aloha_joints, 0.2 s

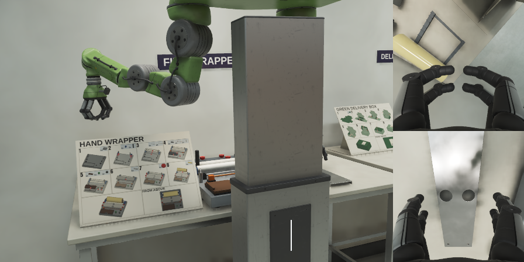R joints 45 -14 39 78 135 127 3, 341 -458 66, 0 -1 -100, 5 100 -1, 126, tips 19 -74 147, 18 74 147, -18 74 147, -18 -74 147. L joints 35 17 78 18 120 148 29, 499 493 310, 0 0 -100, -57 82 0, 14, tips 18 15 131, 18 -15 131, -18 -15 130, -18 15 131. Torso joints 845. Base. Camera -934 522 462, 94 -31 -15, -32 -95 -4
[0.615, 0.295, 1.353, 0.321, 2.087, 2.587, 0.504, 0.11, 0.018, 0.015, 0.131, 0.018, -0.015, 0.131, -0.018, -0.015, 0.130, -0.018, 0.015, 0.131, 0.790, -0.250, 0.674, 1.355, 2.352, 2.218, 0.045, 1.00, 0.019, -0.074, 0.147, 0.018, 0.074, 0.147, -0.018, 0.074, 0.147, -0.018, -0.074, 0.147, 0.845, 0.000, 0.000, 0.000]

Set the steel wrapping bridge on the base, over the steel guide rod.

[0.616, 0.293, 1.355, 0.321, 2.086, 2.588, 0.503, 0.11, 0.018, 0.015, 0.131, 0.018, -0.014, 0.130, -0.018, -0.015, 0.130, -0.018, 0.015, 0.131, 0.791, -0.251, 0.675, 1.356, 2.352, 2.219, 0.044, 1.00, 0.019, -0.074, 0.147, 0.018, 0.074, 0.147, -0.018, 0.074, 0.147, -0.018, -0.074, 0.147, 0.845, 0.000, 0.000, 0.000]
